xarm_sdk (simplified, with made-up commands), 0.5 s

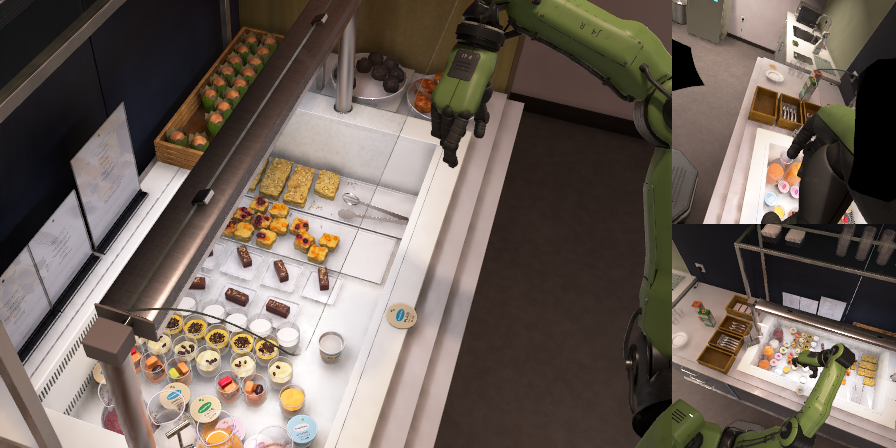R 390 -366 600, -16 7 -99, 42 91 0, 41, tips 15 8 117, 15 85 118, 6 43 75, -10 40 66. Camera 469 440 1283, 8 -67 -73, -98 -17 5
arm.set_servo_cartesian([390.0, -366.3, 600.4, 180.0, -9.9, 155.3])
arm.set_gripper_position(361)
arm.move_thumb(15.2, 8.4, 116.9)
arm.move_index(14.7, 84.9, 117.7)
arm.move_middle(5.9, 43.4, 74.6)
arm.move_ring(-10.1, 40.2, 66.1)

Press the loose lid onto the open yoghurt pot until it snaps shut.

arm.set_servo_cartesian([389.7, -366.0, 542.3, 180.0, -9.9, 155.3])
arm.set_gripper_position(360)
arm.move_thumb(15.4, 8.7, 116.7)
arm.move_index(14.3, 85.0, 118.1)
arm.move_middle(5.9, 43.4, 74.7)
arm.move_ring(-10.0, 40.2, 66.0)
